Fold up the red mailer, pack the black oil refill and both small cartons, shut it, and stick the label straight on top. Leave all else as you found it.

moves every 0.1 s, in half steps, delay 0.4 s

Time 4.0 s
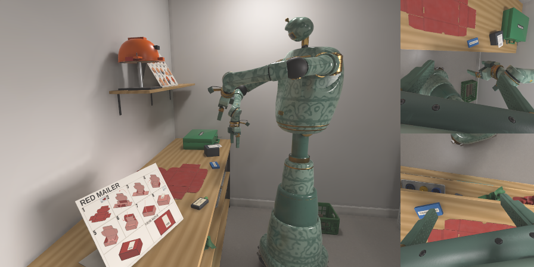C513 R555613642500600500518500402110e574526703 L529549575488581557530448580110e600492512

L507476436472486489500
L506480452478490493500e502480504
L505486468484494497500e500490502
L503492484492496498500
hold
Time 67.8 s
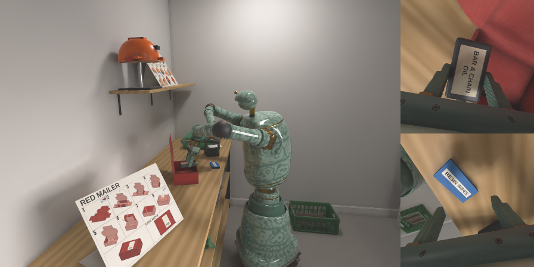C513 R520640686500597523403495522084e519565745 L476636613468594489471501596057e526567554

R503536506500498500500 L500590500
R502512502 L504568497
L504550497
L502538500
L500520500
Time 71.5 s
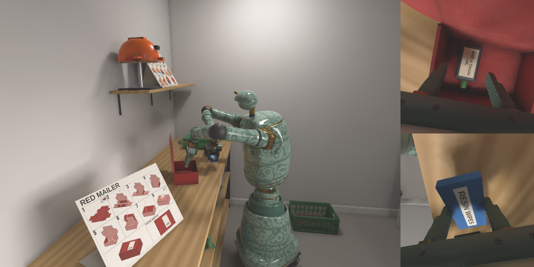C513 R518650682496594534401501485056e512566728 L474639621466594497490500599067e522571561

R412474438498504502500 L598462427
R412474438 L594464427
R412476440500502502500 L578470442
R413482442500502502500 L556478457
R419506445 L531488477
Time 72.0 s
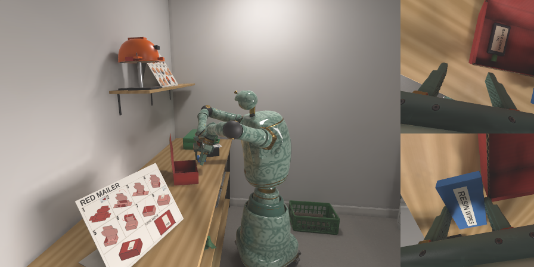C513 R495644666496594534401501488056e510564714 L500629603465594497490500600067e538564539

R430536454498502502500
R458572474
R484592490
R498586500
R500566502
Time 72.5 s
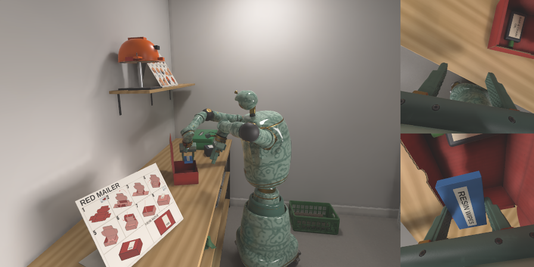C513 R473642650498594534400501490056e510568693 L515624591466594497490500600067e556564525

R500548500
R502536500
R502520500
hold
L502500500
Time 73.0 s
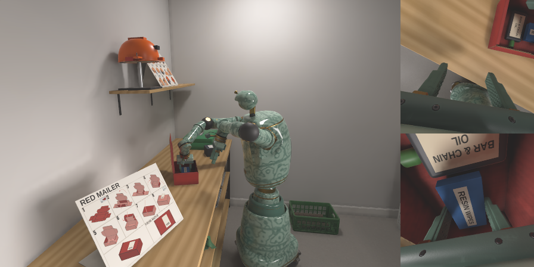C513 R470663648497594534400500491056e509585686 L515624591466594497490500599067e556564525

hold
R500502500500500500511
hold
hold
hold
R500492502
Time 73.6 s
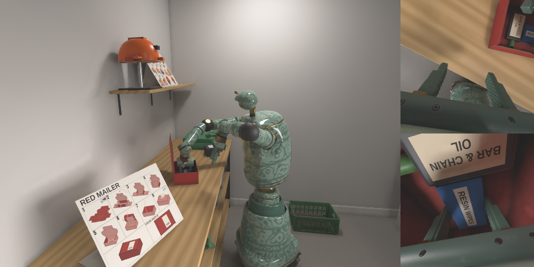C513 R470665648497594534400500491056e509587685 L515624591466594497490500599067e556564525

R500450502
R504402501
R520380509
R537386521
R564410537
R588432552
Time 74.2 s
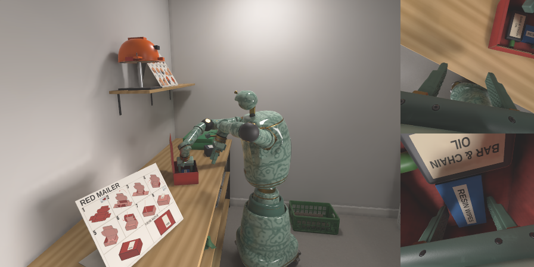C513 R469661648497594534400500491067e509584686 L515624591466594497490500599067e556564525

R602446560
R606450561
R606454561e520460582
R604456559
R586464548
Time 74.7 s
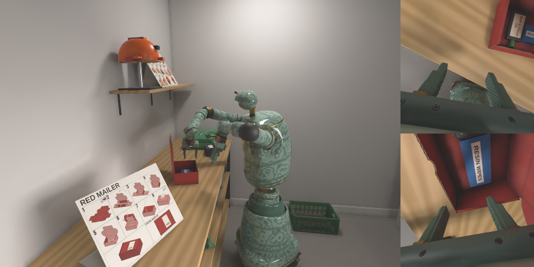C513 R482636655496594533400499491067e511562700 L515624591466594497490500599067e556564525

R564474535
R535486519
hold
R502498502
hold
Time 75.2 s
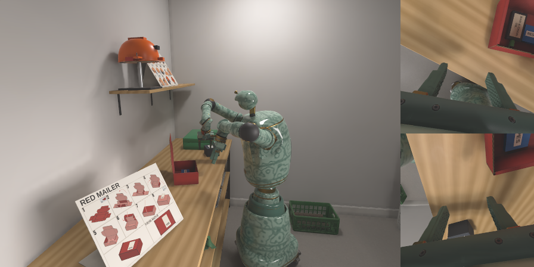C513 R507625670496594533400499491067e517551720 L515624591466594497490500599067e556564525

hold
B502505503
B506514508
B510524514
B514534519
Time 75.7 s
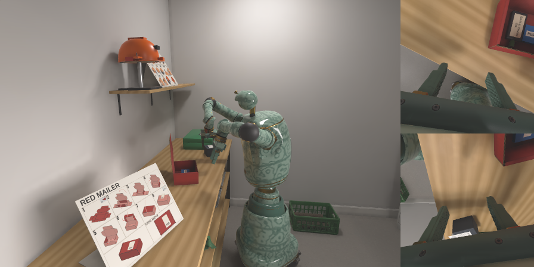C513 R511623672497594534400500491067e518550723 L515624591466594497490500599067e556564525

B517542524
B519549528
B521554531
B522557532
B523559533
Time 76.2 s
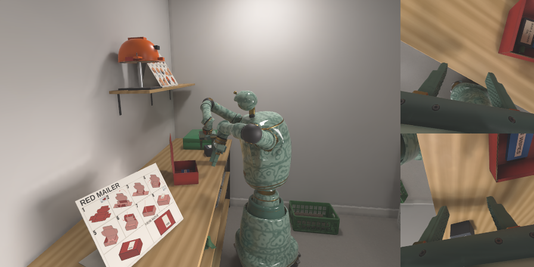C513 R507623659496594533401500487067e512550710 L514624579466594495486500599067e557564513

B522558533
B521555532
B520551529
B518545525
B515537520
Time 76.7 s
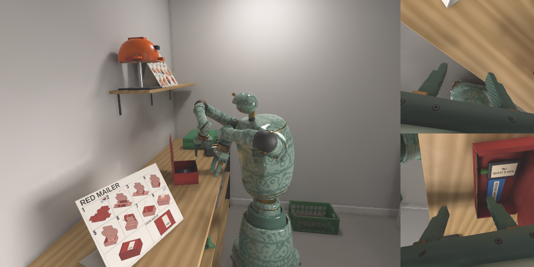C513 R498623613492594533403500475067e496550660 L515624534467594491474500597067e567564472

B511527516
B507517510
hold
B502504502
B504506504
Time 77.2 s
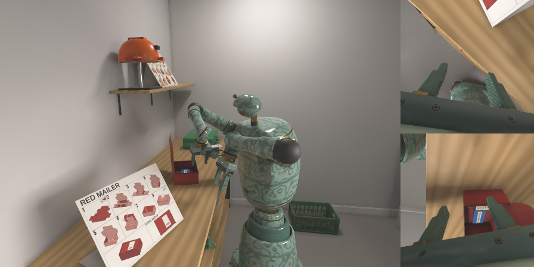C513 R495623581489594532406500467067e490550632 L519624503468594489466500594067e575564449

B508510507
B511513510
B514517512
B516521514
B519525516
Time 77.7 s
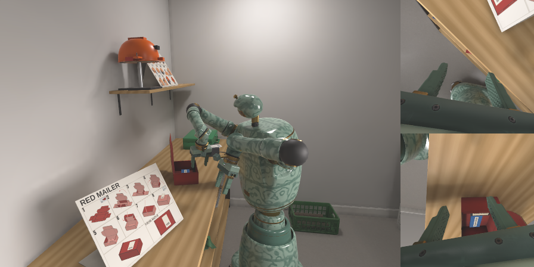C513 R495623573488594531406500465067e488550623 L520623496468594487464500593067e577564443

B521528519
B522530520
B524532521
B525533522
B526534523
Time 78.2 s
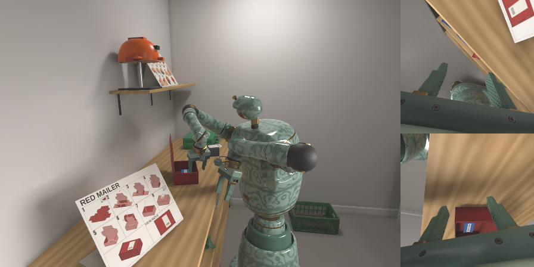C513 R492623556487594531408500460067e482550606 L520623481469594486459500591067e580564430

B526535523
B526535523
B525534523
B524532522
B523530520
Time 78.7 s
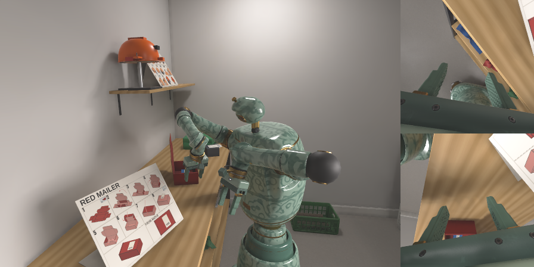C513 R488623528484594530412500453067e475550577 L522624454470594484452500588067e586564409

B521528518
B519525517
B516522515
B514519513
B511514510
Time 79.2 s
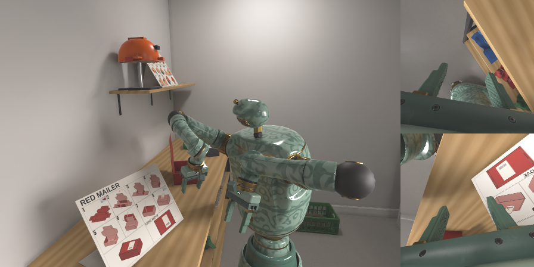C513 R486623496482594529416500446067e469550541 L527624426472594481445500584067e595564384

B508510507
B505506504
hold
hold
hold
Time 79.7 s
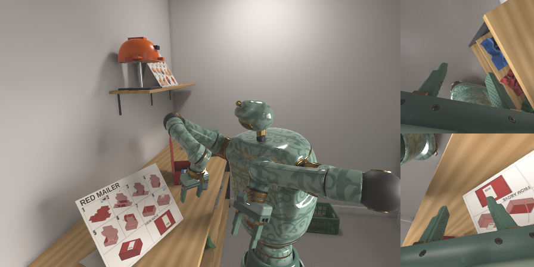C513 R487623479480594528418500442067e467550527 L530624411472594480441500581067e599564375

R475462520489510500504
R450424538480522501508
R438404551474526500500
R438406551474526500504
R435410549474526500500
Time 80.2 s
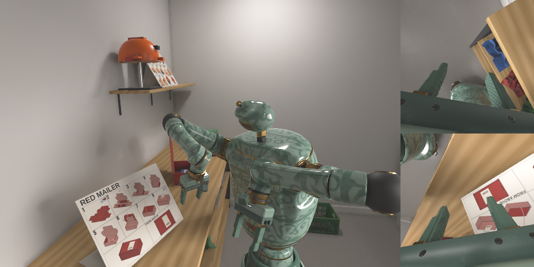C513 R487623477480594528419500442067e467550524 L531624409473594480441500581067e600564373

R428416550474528500500
R418428553473530502500
R407442553473530502500
R397462551471530501500
R391480551471532501503e496554568
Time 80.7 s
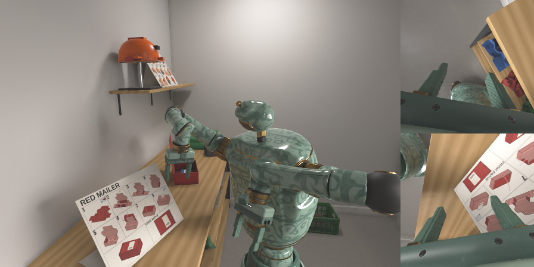C513 R472601488485598510408490462079e467545554 L531624409472594480441500581067e600564373

R386492551471532501500e494558556
R385498550471530501500
R383504548471530501500
R382514545473530502500
R386532540473530502500
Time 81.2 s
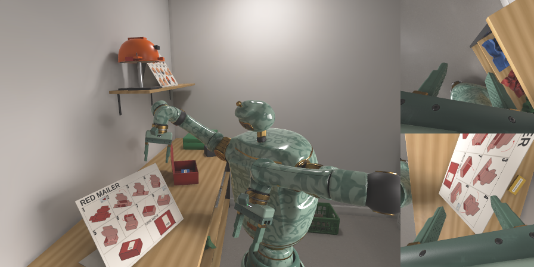C513 R447588501484598488402483491082e469554576 L531624409472594480441500581067e600564373

R391550534473530502500
R402570523476526501500
R412586514478524502500
R420598506480522502500
R425602504480520502500
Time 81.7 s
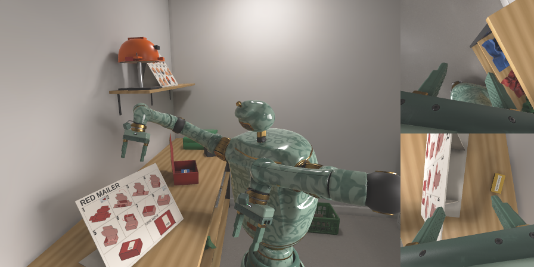C513 R417591513479593469403485521082e468566586 L531624409472594480441500581067e600564373

R428604503480520502500
R428604503480520501500e488536487
R430604502482520501500e482534475
R435608500484518502500e482542471
R446614495486514503500e481548466
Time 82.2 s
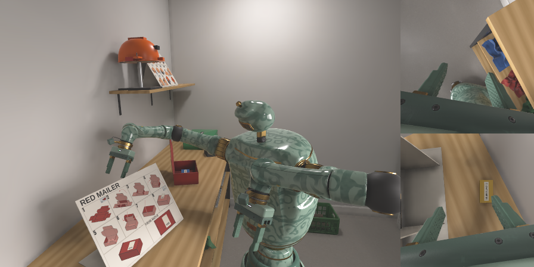C513 R395613516471585456410492543082e465578587 L531624409472594480441500581067e600564373

R458614492490510503500
R474596489
R489572489
R497540492
hold
